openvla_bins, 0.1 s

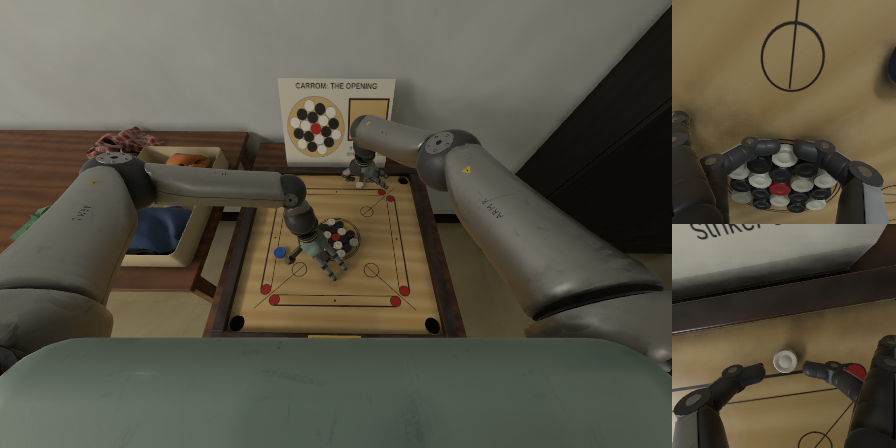R 95 -170 889, 2 29 96, 100 8 -5, 37, tips 0 -28 129, 23 101 130, 0 26 130, -23 103 129. L -59 98 747, 12 48 87, -70 -58 42, 12, tips 0 18 128, 23 -100 131, 0 -11 129, -23 -101 131. Base. Head 0 57. Camera 682, 0 -54 -84

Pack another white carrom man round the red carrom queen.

128 128 128 128 128 128 76 128 128 128 128 128 128 128 128 128 128 128 128 128 128 128 128 128 128 21 128 130 131 128 123 123 128 121 131 128 121 122 128 128 128 128 128
